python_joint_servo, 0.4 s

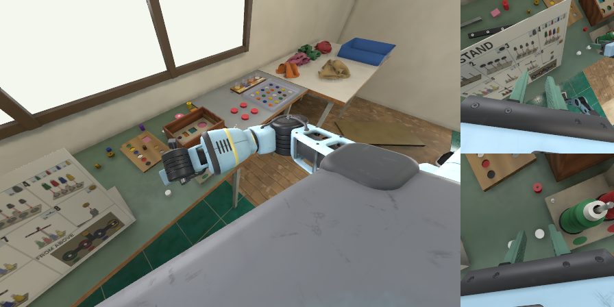R joints 88 20 -89 102 -142 82 80, 520 -32 865, 50 4 -86, 8 -100 0, 42. L joints 111 85 -66 129 -85 80 21, 418 347 1124, 45 -21 -87, -42 -91 0, 32. Torso joints 452. Base. Head -30 50. Camera 153 -39 1363, 56 -32 -77, -50 -87 0
right.servo_j([1.543, 0.356, -1.546, 1.789, -2.475, 1.438, 1.396])
right.gripper.move(0.042)
left.servo_j([1.938, 1.487, -1.159, 2.254, -1.486, 1.396, 0.359])
left.gripper.move(0.032)
torso.move(0.452)
base.move(0.000, 0.000, 0.000)
head.move(-0.525, 0.873)

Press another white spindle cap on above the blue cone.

right.servo_j([1.521, 0.352, -1.559, 1.768, -2.499, 1.415, 1.398])
